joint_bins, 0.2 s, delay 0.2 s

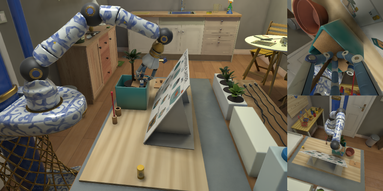R joints -37 48 -34 72 36 94 78, 490 210 160, -44 15 -89, 15 -96 -24, 13, tips 0 -14 146, 12 7 146, -14 8 146. Torso joints 534. Base. Camera 623 -742 583, -11 87 -48, 99 12 -2

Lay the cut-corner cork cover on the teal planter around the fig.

128 128 128 128 128 128 128 0 128 128 128 128 128 128 128 128 128 128 128 128 128
